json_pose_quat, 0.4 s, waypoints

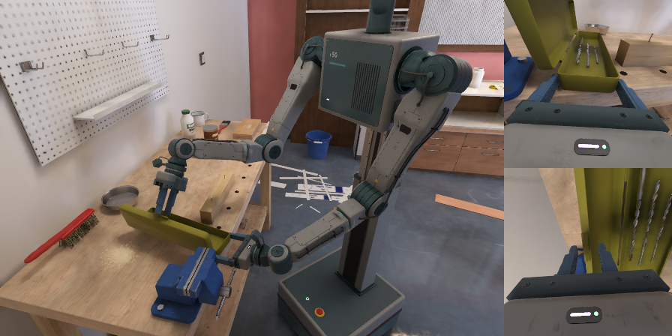R 779 -143 154, 53 33 -78, -66 -41 -63, 36. L 634 -25 16, 52 -84 -16, -85 -53 0, 100. Camera 909 652 737, -44 -75 -50, -85 52 -3
{"right": {"position": [0.779, -0.143, 0.154], "rotation": [0.291, -0.825, 0.456, -0.160], "gripper": 0.036}, "left": {"position": [0.634, -0.025, 0.016], "rotation": [0.314, 0.666, -0.369, 0.567], "gripper": 0.100}}

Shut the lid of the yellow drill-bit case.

{"right": {"position": [0.795, -0.133, 0.125]}, "left": {"rotation": [0.310, 0.668, -0.367, 0.568], "gripper": 0.090}}
